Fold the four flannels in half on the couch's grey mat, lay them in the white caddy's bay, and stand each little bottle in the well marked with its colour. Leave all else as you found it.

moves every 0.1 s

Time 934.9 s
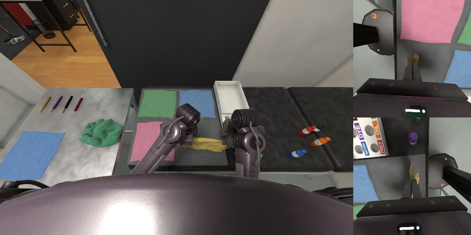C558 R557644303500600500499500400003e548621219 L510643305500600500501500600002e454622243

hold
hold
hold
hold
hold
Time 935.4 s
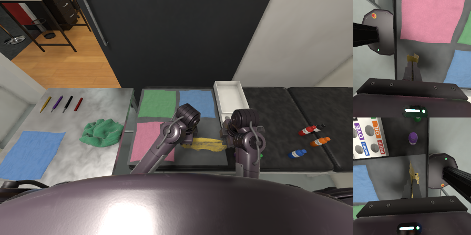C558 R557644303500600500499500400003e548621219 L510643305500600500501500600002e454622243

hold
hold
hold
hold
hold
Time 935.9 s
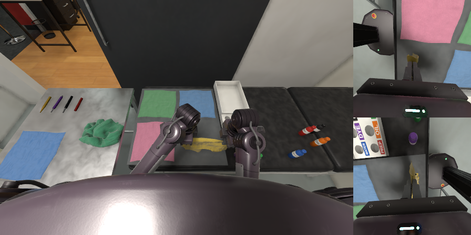C558 R557644303500600500499500400003e548621219 L510643305500600500501500600002e454622243

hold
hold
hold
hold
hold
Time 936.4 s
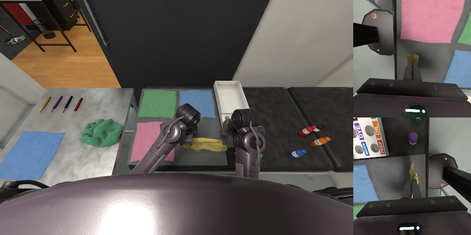C558 R557644303500600500499500400003e548621219 L510643305500600500501500600002e454622243

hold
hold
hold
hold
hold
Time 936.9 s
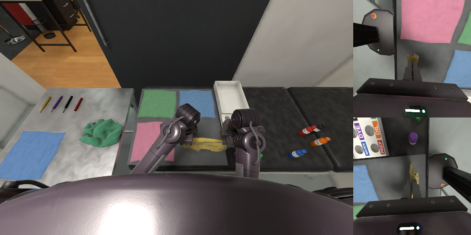C558 R557644303500600500499500400003e548621219 L510643305500600500501500600002e454622243

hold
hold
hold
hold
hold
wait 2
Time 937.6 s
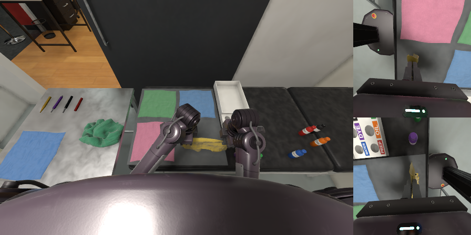C558 R557644303500600500499500400003e548621219 L510643305500600500501500600002e454622243

R500502499 L499501500
R500506499 L499504501
R500510499500499499500 L499507502
R500512500 L498509503
R500513501 L498511504
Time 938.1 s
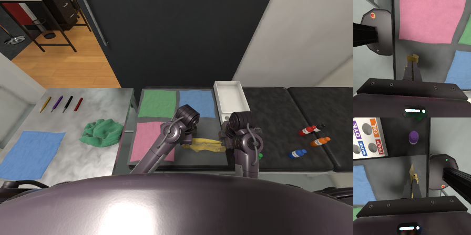C558 R557649303500600500500500400003e549620217 L510647307500600500501500600002e453622243

R500514502 L498511504
R500513504 L499511503
R500512505 L499512503
R500512507 L499512503
R500512508 L499513503
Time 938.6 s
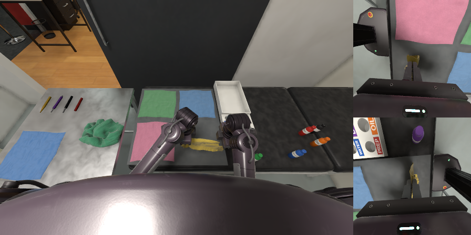C558 R557657306500600500500500400003e550621218 L510654309500600500501500600002e453622243

R500512508 L499513502
R500512507 L499512502
R499512506 L499512502
R499512506 L499512502
R500512507 L499512502
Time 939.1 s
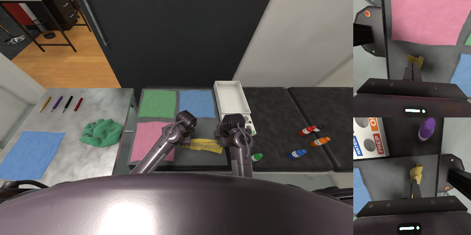C558 R557664311500600500500500400003e552622221 L510661311500600500501500600002e452622243

R500511507 L499512503
R500510507 L499511506
R500510508 L499511508
R500509509 L499510509
R500509509 L499510510
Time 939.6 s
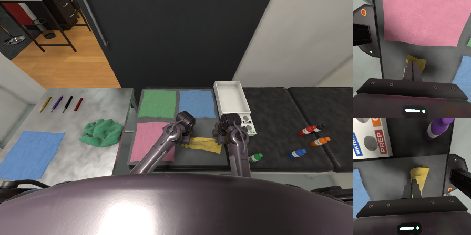C558 R557670315500600500500500400003e554622225 L510668315500600500501500600002e453622245

R500508509 L499510510
R500508509 L499510510
R499508509 L499510510
R499509509 L499510510
R500509509 L500510509
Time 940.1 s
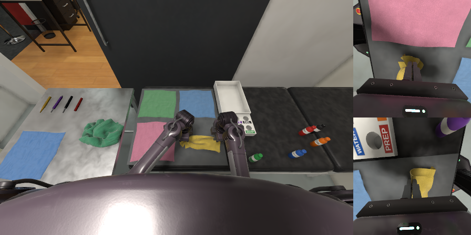C558 R557675320500600500500500400003e555623230 L510674320500600500501500600002e454621249

R500508510 L500509509
R500508509 L499509510
R500508509 L499510510
R500509509 L499510510
R500508508 L499509509
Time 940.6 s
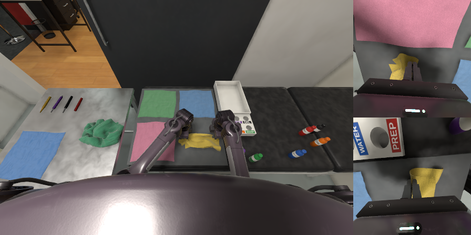C558 R557681326500600500500500400003e556623236 L510680327500600500501500600002e456620253

R500506506 L499507506
R499503504 L499504504
R499501501 L499502501
hold
hold
hold
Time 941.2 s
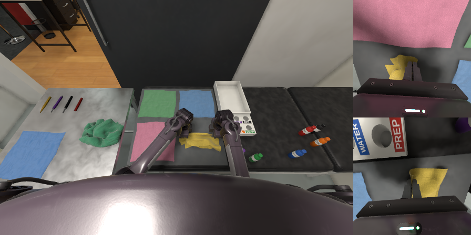C558 R557682328500600500500500400003e557623238 L511682329500600500501500600002e457619255

R500502500 L498502500
R501504501500500500511 L497502501500500501512
R501504501 L497502501
R501502501500500500525 L497503500500499500524
L496504500
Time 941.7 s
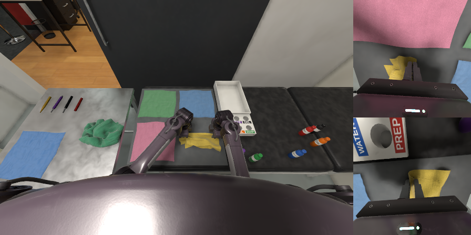C558 R558684329500600500500500400011e557623239 L510682329500600500501500600002e457619256

R500500500500500500524 L497504499500500500531
R500500500 L498501500
R501500500500500500515 L498500500500500500512
hold
R500500499 L499500500
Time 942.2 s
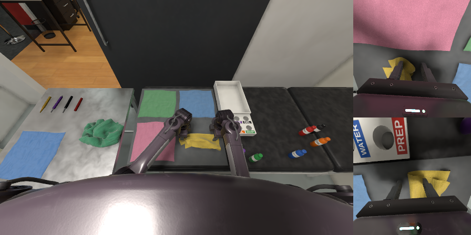C558 R558684329500600500500500400056e557623239 L509683329500600500500500600048e457619256

R501499499 L499499499
R501498499 L498497499
R500493499 L498493499
R499485499 L499488499
R499478499 L500481499
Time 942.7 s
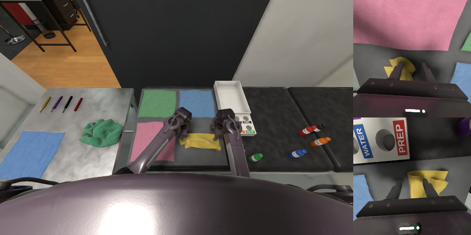C558 R559681329500600500500500400056e556623239 L509681329500600500500500600048e457619255

R499474499 L500475499
R500474499 L499474499
R500477500 L499478499
R499487500 L499487499
R499496499
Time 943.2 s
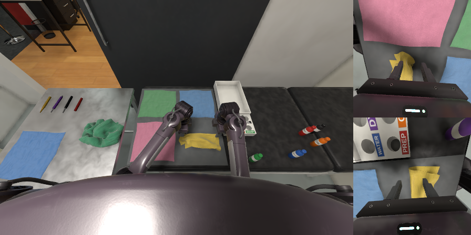C558 R559669329500600500500500400056e554623240 L509669330500600500500500600048e458619255

hold
hold
R498499499 L498499500501499500500
R497499499 L496499500501497500500
R495499499 L494499500502494499500
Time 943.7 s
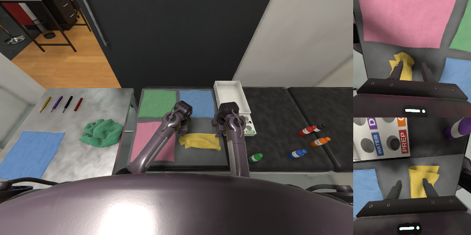C558 R558669329500600500500500400056e554623239 L508669330500600501497499600048e457620255

R493498499 L491499500503491499500
R491497498 L488498500503488499500
R489497498 L487497502503486498500
R488498498 L485498502504484498500
R488498498 L484498502504483498503
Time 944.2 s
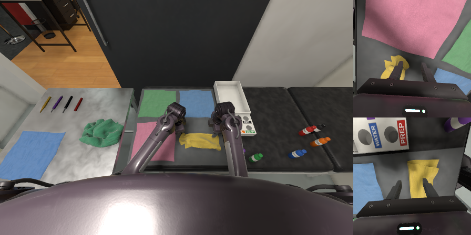C558 R553668329500600500500500400056e554623239 L501668331502600508471493595048e452621251

R487498498 L484498502504484498500
R487497498 L484498501505484499500
R488497497500501500500 L483497501505483499500
R488498497 L483497502504483498504
R487498498 L484498502504483498500
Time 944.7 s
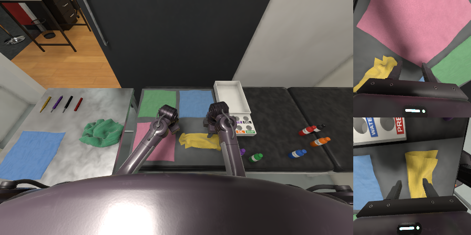C558 R546667328500600500499500400056e554623239 L492667332501599517441487580052e444622247

R488498498 L485498501504483498500
R487498498 L485499500503483497500
R487498498 L486499500502483497500
R487498498 L486499500502483497500
R488499498 L486499500501484497500
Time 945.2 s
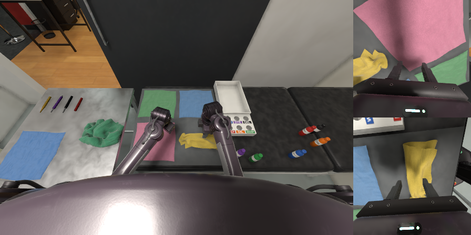C558 R539667327500600500499500400056e554623239 L484667333500598522418488556052e439622244

R488500498 L487499499501484496500
R487500498 L487499499501483496503
R487499498 L487499500501483496500
R488499498 L487500500501483496500
R487499497 L488500499501483496500
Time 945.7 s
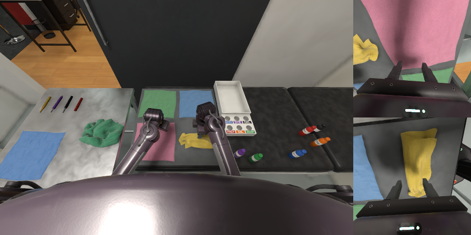C558 R533667326500600500499500400056e553623239 L477667333501597523405494529053e439623240

R487499497 L488499499501483496500
R487500498 L487499499501483496500e502500500
R488500498 L487499499501483497500
R488500497 L488500499500483497500
R487499497 L487500498500483496500
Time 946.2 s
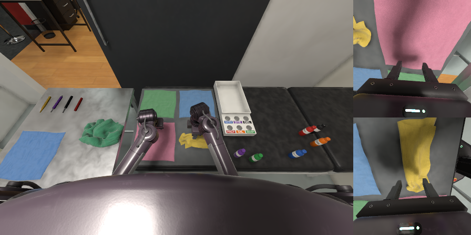C558 R525667325500600499499499400056e553623240 L469667333500597525400502493055e439623238

R487499498 L488499497500483496500
R488500498 L488498496500483497500
R488500497 L487499496499483497500
R488500497 L488499495498483497500
R488500497 L488499494498483497500
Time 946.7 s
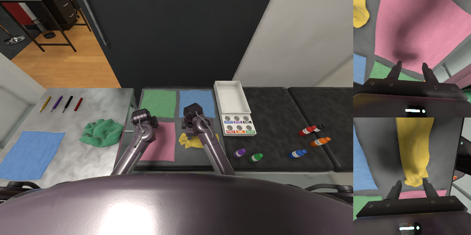C558 R518667324500600500499500400056e552623241 L463666331499597523409508460055e438623237

R488500497 L488499495498483497500
R488500497 L488499494498483497500
R488500497 L487498494498483497500
R488500497 L488498494498483497500
R488500497 L488499495498484497500
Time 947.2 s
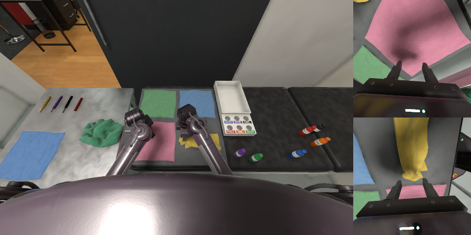C558 R511667323500600499499499400056e551622243 L456666328498598518427511432055e436622237

R488500497 L488499494498484497500
R489500497 L488499494498483497500
R488500497501500500500 L488499494497483497500
R488501497 L489499494497483497500
R488502497 L489501494498483497500
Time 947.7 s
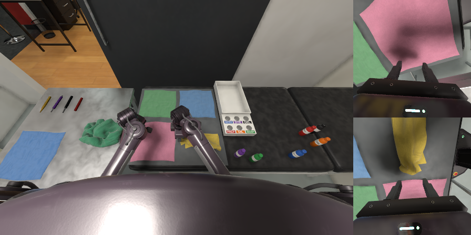C558 R505668322500600500499500400056e551622244 L450666326499599513451511413055e433622238

R488502497500500500500 L489502494497483497500
R487503498 L490504493496483498500
R487504498 L490506493496484499500
R488505498 L491508492495485499500
R489506497 L492508493495486499500
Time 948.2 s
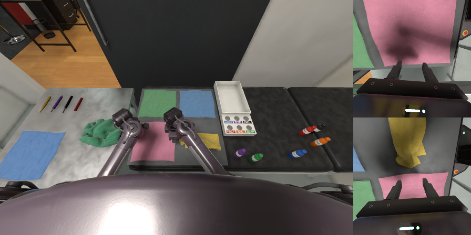C558 R497671321501600500499500400056e549622247 L443669322500600505484504401055e431622239

R491504497 L493507494496488499500
R493503498 L495506494497490500500e503500500
R495502499 L497504496498493500500e503500500
R497501499 L499503497498496500500
L500501498
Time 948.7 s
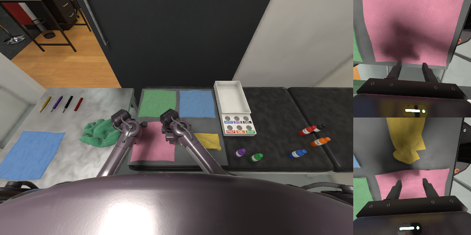C558 R493672321501600500499500400056e547621248 L441673320500600499499499400055e431622240

R500500499 L500499499
hold
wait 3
R502499500 L502499499
hold
hold
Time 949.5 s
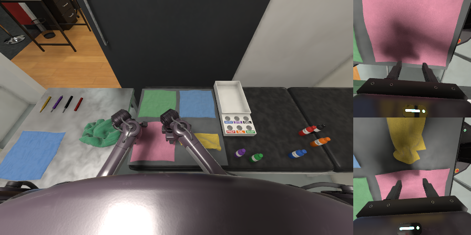C558 R494673321500600500499500400056e548621248 L441672320500600499498499400055e431622240

L501499499
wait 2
R501501499 L501501499
R501504499 L501503499
R501507499 L501506499
R501509499 L501509499
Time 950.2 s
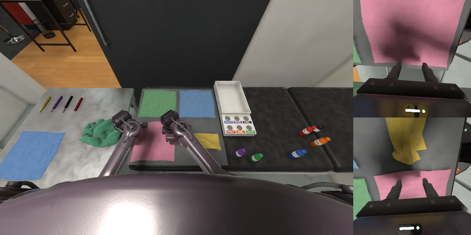C558 R494674321500600500499500400056e548621248 L441674320500600499498499400055e433622239

R501512499 L501512499
R500513499 L501514499
R501513499 L500513499
R501512499 L500511500
R501509499 L501509500
